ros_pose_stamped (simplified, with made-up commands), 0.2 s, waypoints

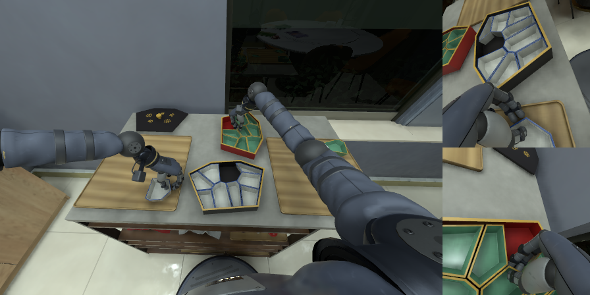R 675 -264 833, -18 -14 -97, 81 55 -23, 0, tips 14 40 124, 23 52 126, 6 54 125, -10 43 56, -22 42 51. L 444 86 833, -13 24 -96, -6 97 25, 12, tips 15 -33 124, 23 -60 125, 6 -61 125, -10 -40 66, -21 -39 59. Base. Head -16 49. Camera 125 -21 1371, 63 -18 -75, -27 -96 0
right_pose: {position: {x: 0.6753, y: -0.2645, z: 0.8335}, orientation: {x: -0.465, y: -0.878, z: 0.103, w: 0.048}}
right_gripper: {position: 0.0000}
right_thumb: {thumb_x: 0.0144, thumb_y: 0.0400, thumb_z: 0.1243}
right_index: {index_x: 0.0235, index_y: 0.0525, index_z: 0.1256}
right_middle: {middle_x: 0.0061, middle_y: 0.0542, middle_z: 0.1248}
right_ring: {ring_x: -0.0105, ring_y: 0.0426, ring_z: 0.0559}
right_little: {little_x: -0.0220, little_y: 0.0417, little_z: 0.0506}
left_pose: {position: {x: 0.4442, y: 0.0857, z: 0.8335}, orientation: {x: 0.040, y: -0.990, z: -0.123, w: 0.063}}
left_gripper: {position: 0.0122}
left_thumb: {thumb_x: 0.0147, thumb_y: -0.0332, thumb_z: 0.1242}
left_index: {index_x: 0.0234, index_y: -0.0602, index_z: 0.1251}
left_middle: {middle_x: 0.0062, middle_y: -0.0607, middle_z: 0.1253}
left_ring: {ring_x: -0.0098, ring_y: -0.0402, ring_z: 0.0662}
left_little: {little_x: -0.0212, little_y: -0.0390, little_z: 0.0594}
base: {forward: 0.0000, left: 0.0000, turn_left: 0.000}
head: {pan: -0.271, tilt: 0.854}

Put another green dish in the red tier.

right_pose: {position: {x: 0.6754, y: -0.2645, z: 0.8334}, orientation: {x: -0.465, y: -0.878, z: 0.103, w: 0.048}}
right_gripper: {position: 0.0004}
right_thumb: {thumb_x: 0.0144, thumb_y: 0.0390, thumb_z: 0.1243}
right_index: {index_x: 0.0235, index_y: 0.0535, index_z: 0.1256}
right_middle: {middle_x: 0.0061, middle_y: 0.0552, middle_z: 0.1248}
right_ring: {ring_x: -0.0107, ring_y: 0.0429, ring_z: 0.0558}
right_little: {little_x: -0.0213, little_y: 0.0408, little_z: 0.0513}
left_pose: {position: {x: 0.4444, y: 0.0856, z: 0.8336}, orientation: {x: 0.040, y: -0.990, z: -0.123, w: 0.063}}
left_gripper: {position: 0.0042}
left_thumb: {thumb_x: 0.0147, thumb_y: -0.0364, thumb_z: 0.1242}
left_index: {index_x: 0.0234, index_y: -0.0568, index_z: 0.1250}
left_middle: {middle_x: 0.0062, middle_y: -0.0557, middle_z: 0.1253}
left_ring: {ring_x: -0.0099, ring_y: -0.0403, ring_z: 0.0662}
left_little: {little_x: -0.0210, little_y: -0.0389, little_z: 0.0595}
base: {forward: 0.0000, left: -0.0001, turn_left: 0.000}
